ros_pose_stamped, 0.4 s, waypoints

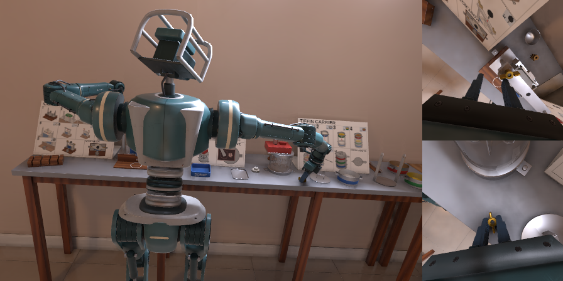R 351 -667 15, 19 24 -95, 76 -65 -1, 17. L 466 306 196, 1 0 -100, 56 -83 0, 40. Base. Camera -962 -108 690, 94 -5 -35, -2 -100 8
right_pose: {position: {x: 0.3514, y: -0.6667, z: 0.0146}, orientation: {x: -0.898, y: -0.414, z: -0.136, w: 0.068}}
right_gripper: {position: 0.0170}
left_pose: {position: {x: 0.4665, y: 0.3062, z: 0.1961}, orientation: {x: -0.956, y: -0.294, z: -0.005, w: 0.000}}
left_gripper: {position: 0.0405}
base: {forward: 0.0000, left: 0.0000, turn_left: 0.000}

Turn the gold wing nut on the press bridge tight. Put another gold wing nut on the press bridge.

right_pose: {position: {x: 0.3517, y: -0.6665, z: 0.0145}, orientation: {x: -0.898, y: -0.414, z: -0.136, w: 0.068}}
right_gripper: {position: 0.0088}
left_pose: {position: {x: 0.4927, y: 0.3273, z: 0.1950}, orientation: {x: -0.955, y: -0.296, z: -0.004, w: 0.002}}
left_gripper: {position: 0.0399}
base: {forward: 0.0000, left: 0.0001, turn_left: 0.000}
